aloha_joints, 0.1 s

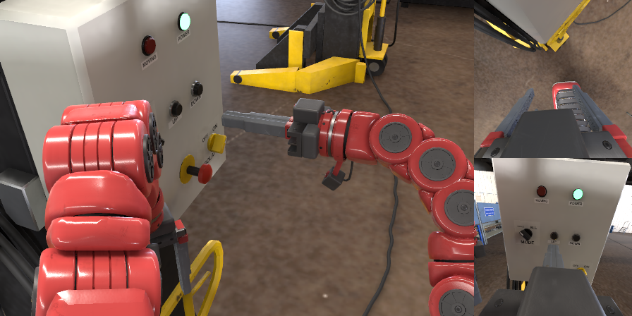R joints 32 16 -29 21 19 -26 -42, 781 -11 1321, 74 67 -4, 67 -74 -1, 0. L joints 48 36 -30 5 18 -40 20, 654 169 1164, 0 0 -100, 0 -100 0, 80. Torso joints 768. Camera 200 231 1700, 75 -32 -58, -42 -91 -4
[0.842, 0.632, -0.524, 0.091, 0.321, -0.692, 0.344, 1.00, 0.555, 0.278, -0.506, 0.372, 0.331, -0.446, -0.729, 0.00, 0.768]

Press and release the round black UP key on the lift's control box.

[0.842, 0.631, -0.525, 0.091, 0.321, -0.692, 0.344, 1.00, 0.536, 0.268, -0.507, 0.376, 0.335, -0.432, -0.763, 0.00, 0.768]
